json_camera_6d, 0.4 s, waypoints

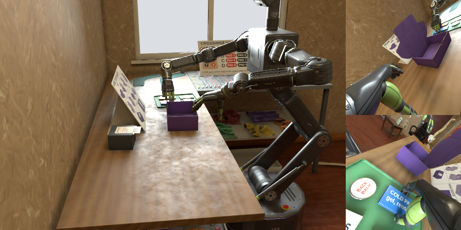R -13 -84 2100, 1 93 36, 11 36 -93, 53, tips 15 12 125, 24 79 125, 6 80 125, -10 40 59, -21 41 54. L 156 -7 1493, -20 87 46, 84 39 -37, 96, tips 15 13 123, 21 -105 124, 4 -106 125, -13 -107 121, -28 -104 102. Base. Camera 1447, -2 -93 -36
{"right": {"position": [-0.013, -0.084, 2.100], "rotation": [0.993, -0.053, 0.102, 0.114, 0.356, -0.928], "gripper": 0.053, "thumb": [0.015, 0.012, 0.125], "index": [0.024, 0.079, 0.125], "middle": [0.006, 0.080, 0.125], "ring": [-0.010, 0.040, 0.059], "little": [-0.021, 0.041, 0.054]}, "left": {"position": [0.156, -0.007, 1.493], "rotation": [0.498, -0.310, 0.810, 0.843, 0.393, -0.368], "gripper": 0.096, "thumb": [0.015, 0.013, 0.123], "index": [0.021, -0.105, 0.124], "middle": [0.004, -0.106, 0.125], "ring": [-0.013, -0.107, 0.121], "little": [-0.028, -0.104, 0.102]}, "base": [0.000, 0.000, 0.000]}

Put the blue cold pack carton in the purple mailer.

{"right": {"position": [-0.001, -0.141, 2.064], "rotation": [0.998, 0.008, -0.060, -0.059, 0.362, -0.930], "gripper": 0.038, "thumb": [0.016, 0.029, 0.122], "index": [0.023, 0.070, 0.124], "middle": [0.006, 0.071, 0.123], "ring": [-0.010, 0.040, 0.058], "little": [-0.021, 0.042, 0.052]}, "left": {"position": [0.156, -0.007, 1.493], "rotation": [0.494, -0.310, 0.812, 0.845, 0.390, -0.365], "gripper": 0.096, "thumb": [0.014, 0.013, 0.123], "index": [0.021, -0.105, 0.125], "middle": [0.004, -0.106, 0.125], "ring": [-0.013, -0.106, 0.121], "little": [-0.028, -0.104, 0.103]}, "base": [0.000, 0.000, 0.000]}
